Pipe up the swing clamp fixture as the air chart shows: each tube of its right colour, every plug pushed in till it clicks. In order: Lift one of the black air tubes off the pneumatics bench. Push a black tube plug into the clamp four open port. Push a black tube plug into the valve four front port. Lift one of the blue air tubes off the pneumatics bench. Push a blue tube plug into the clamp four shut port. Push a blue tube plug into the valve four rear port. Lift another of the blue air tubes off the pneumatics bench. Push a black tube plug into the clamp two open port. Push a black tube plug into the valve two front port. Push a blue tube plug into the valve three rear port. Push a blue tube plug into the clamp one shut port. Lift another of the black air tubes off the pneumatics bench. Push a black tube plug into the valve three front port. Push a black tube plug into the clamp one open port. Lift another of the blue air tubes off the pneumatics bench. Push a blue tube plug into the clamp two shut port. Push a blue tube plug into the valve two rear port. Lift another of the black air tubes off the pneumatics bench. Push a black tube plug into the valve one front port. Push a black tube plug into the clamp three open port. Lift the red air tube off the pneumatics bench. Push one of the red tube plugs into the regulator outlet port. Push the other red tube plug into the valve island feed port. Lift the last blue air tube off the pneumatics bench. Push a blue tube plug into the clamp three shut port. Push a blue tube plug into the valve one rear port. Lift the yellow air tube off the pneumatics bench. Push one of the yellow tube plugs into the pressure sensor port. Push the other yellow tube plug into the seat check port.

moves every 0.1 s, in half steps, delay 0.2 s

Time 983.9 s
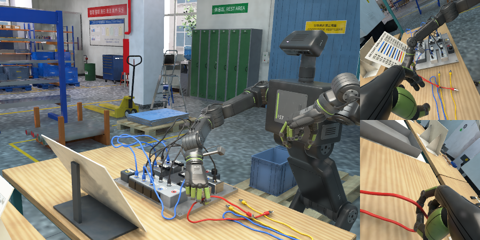C513 R518631505501599486510486401000t518540605i523549607m507545563r490543556l478542551e538577605 L593572493510597522591500458035t515478624i524428626m506428625r490460566l478461559e681547477

hold
hold
hold
hold
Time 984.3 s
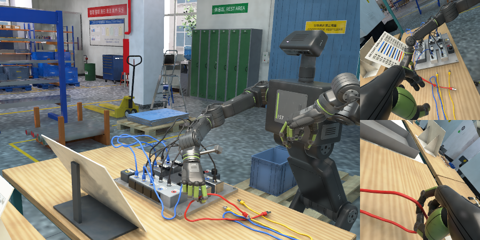C513 R518631505501599486510486402000t518540605i523549607m507545563r490543556l478542551e538577605 L593572493510597522591500458035t515478624i524428626m506428625r490460566l478461559e681547477

hold
hold
R500496504
hold
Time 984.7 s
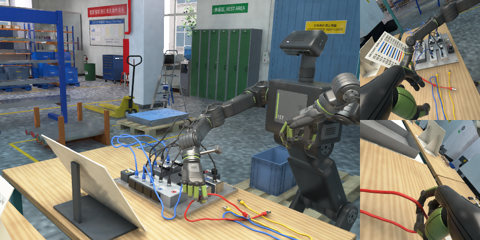C513 R518631505501599486510486402000t518540605i523549607m507545563r490543556l478542551e538577605 L593572493510597522591500458035t515478624i524428626m506428625r490460566l478461559e681547477

R497482503
R493464502497498501500e496480499
R491452501495498502500e491474501
R490446503493498502500
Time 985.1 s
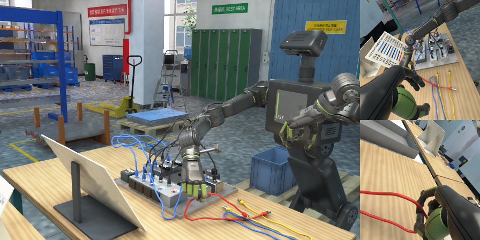C513 R517626504501599485511485402000t518540605i523549607m507545563r490543556l478542551e538575605 L593572493510597522591500458035t515478624i524428626m506428625r490460566l478461559e681547477

R490442503493498502500
R490440503493498502500
R490440503493498502500
R493440502495498502500
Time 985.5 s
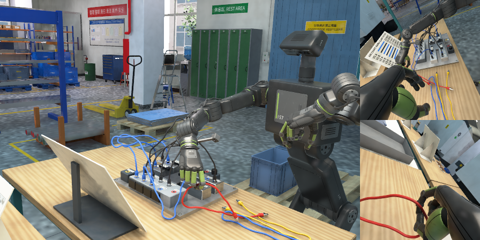C513 R514615504500598480512480403000t518540605i523549607m507545563r490543556l478542551e535570608 L593572493510597522591500458035t515478624i524428626m506428625r490460566l478461559e681547477

R497440503496498500500
R498442506494498500500t501506498
R498442506493498502500
R500440506493498502500e493474506
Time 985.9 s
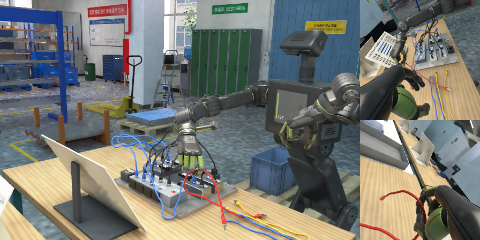C513 R513603504499597476514476404000t518540605i523549607m507545563r490543556l478542551e533566609 L593572493510597522591500458035t515478624i524428626m506428625r490460566l478461559e681547477

R500440504493496502500e496470505
R500442504494496500500
R500440504496498500500
R500440506495498502500
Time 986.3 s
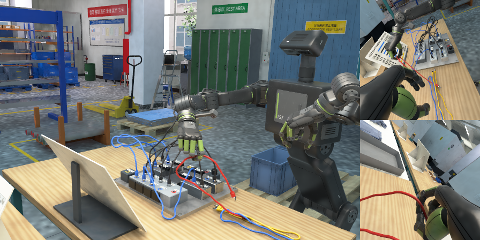C513 R513589504499596471517471406000t517541606i523549608m507545563r490543556l478542551e532560611 L593572493510597522591500458035t515478624i524428626m506428625r490460566l478461559e681547477

R500442506493498502500
R500442506493498502500
R500444504494498500500
R500450504496498500500
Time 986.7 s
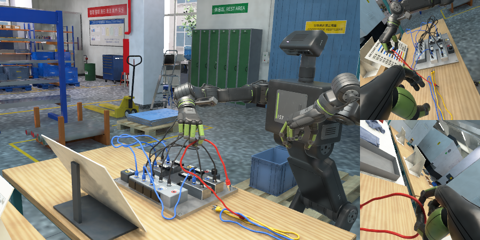C513 R512577504498594466518467407000t517541606i523549608m507545563r490543556l478542551e531555612 L593572493510597522591500458035t515478624i524428626m506428625r490460566l478461559e681547477

R501468503497498501500
R503486503
hold
hold
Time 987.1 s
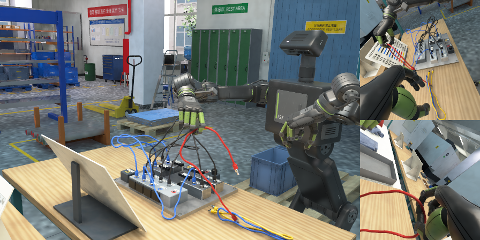C513 R513572504498594465519466408000t517541606i523549608m507545563r490543556l478542551e531553611 L593572493510597522591500458035t515478624i524428626m506428625r490460566l478461559e681547477

R500498504
hold
hold
hold
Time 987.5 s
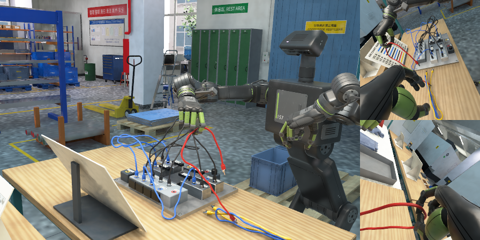C513 R512572504498594465519466408000t517541606i523549608m507545563r490543556l478542551e531553612 L593572493510597522591500458035t515478624i524428626m506428625r490460566l478461559e681547477

R502498505
hold
hold
hold
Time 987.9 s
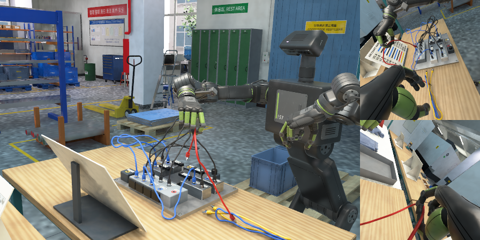C513 R513572504498594465519466408000t517541606i523549608m507545563r490543556l478542551e531553612 L593572493510597522591500458035t515478624i524428626m506428625r490460566l478461559e681547477

R501498503
hold
hold
Ri498494496
